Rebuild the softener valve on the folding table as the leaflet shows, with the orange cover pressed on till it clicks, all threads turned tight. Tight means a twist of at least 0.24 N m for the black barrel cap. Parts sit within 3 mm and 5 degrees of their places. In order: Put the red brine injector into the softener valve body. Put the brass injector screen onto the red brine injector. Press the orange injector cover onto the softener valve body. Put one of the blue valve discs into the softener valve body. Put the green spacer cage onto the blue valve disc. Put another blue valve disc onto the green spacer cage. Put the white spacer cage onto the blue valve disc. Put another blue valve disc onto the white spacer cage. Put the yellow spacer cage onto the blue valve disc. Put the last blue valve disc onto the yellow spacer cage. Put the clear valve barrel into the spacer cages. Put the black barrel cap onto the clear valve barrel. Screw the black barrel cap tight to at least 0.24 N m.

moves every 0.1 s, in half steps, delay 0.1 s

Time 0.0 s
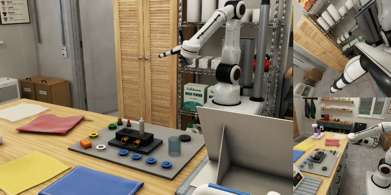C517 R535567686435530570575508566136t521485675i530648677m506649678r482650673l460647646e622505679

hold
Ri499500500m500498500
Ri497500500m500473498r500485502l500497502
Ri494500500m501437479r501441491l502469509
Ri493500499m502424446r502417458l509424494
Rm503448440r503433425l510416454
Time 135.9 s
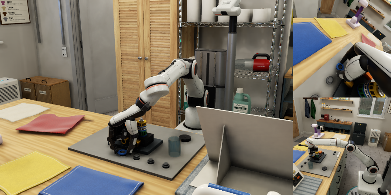C517 R472636521497600492403499524017t521540677i521594678m509562593r486558583l469558575e548575619

R502444504500498500500r500502498
R505428507500494500500
R507416511500494500500
R512408520500494500500
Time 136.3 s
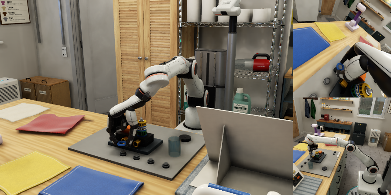C517 R472623522497600491402499522017t521540677i521595678m509563591r486560581l469559574e549574620

R519408530500492500500
R529416543498490499500
R539434556501492498500
R542458565501494498500
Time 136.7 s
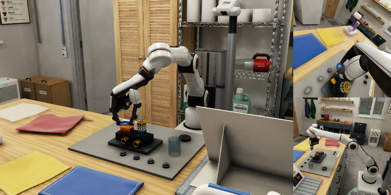C517 R477604529497600490401499516017t521540677i521595678m509563591r486560581l469559574e553563629

R543482563500494500500
R537500555500496500500
R527508542501498498500
R516508527
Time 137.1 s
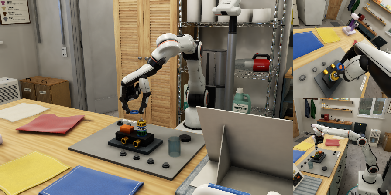C517 R486601541498599490401499512017t521540677i521595678m509563591r486560581l469559574e560553645

R508504512
hold
hold
hold
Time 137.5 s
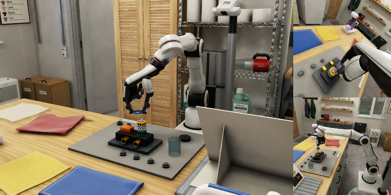C517 R488602543498600491401499512017t521540677i521595678m509563591r486560581l469559574e561552646

hold
hold
hold
R511500493
R520506483
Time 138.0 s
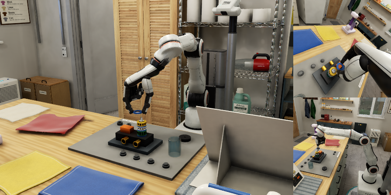C517 R488602543498600491401500512017t521541677i521595678m509563591r486560581l469559574e561552645

R520520483
R513528490502500501500
R507524498
R502518501
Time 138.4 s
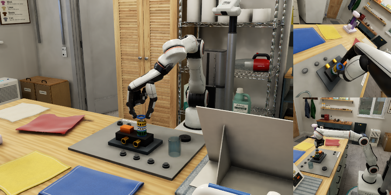C517 R492607539498600492401499512017t521541677i521595678m509563591r486560581l469559574e562553643

R499512502
R499510502
R500506503
hold
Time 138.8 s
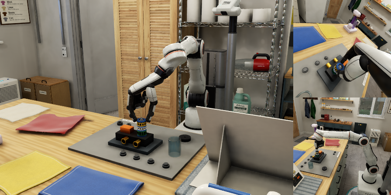C517 R491610539498600492401499512017t521541677i521595678m509563591r486560581l469559574e562553643

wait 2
Rt501505499i501495499
Rt500502500i500498500
R500496503t500499500i500501500
Rt500499500i500501500
Rt500498500i500502500
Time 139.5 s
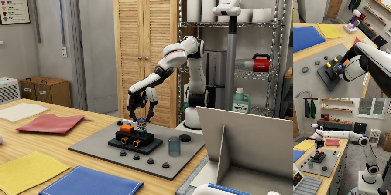C517 R492610540498600492401499512020t521539677i521596678m509563591r486560581l469559574e562553643

Rt500498500i500502500
Rt500493500i500505500m500500502r500499502l500499502
Rt500489500i500510500m500499508l501498505
Rt500487500i500512500m500499510r500498509l500499505
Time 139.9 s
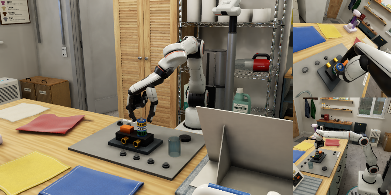C517 R492610539498600492401499512030t521532677i521603678m509562595r486559583l469558576e562553643

Ri500507500m499500508l501498506
Rm499500506r500499506l501498505
Rr500500503l501498504
Rr500500503l500500502
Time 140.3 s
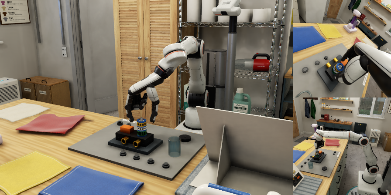C517 R492610539498600492401499512041t521523677i521610678m508562604r486557591l470555583e562553643

Rm500500501
Rl500500501
hold
R500496503
R500484503497498500500l501500500
R503470503494498500500
R512458502489500501500
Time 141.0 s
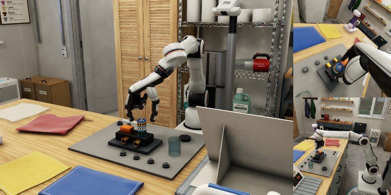C517 R492608539498600490401499511042t521523677i521610678m508562605r486557593l470555585e562552645

R528456498480500502500
R551474493469500502500
R569500490459500505500
R576522488454500505500
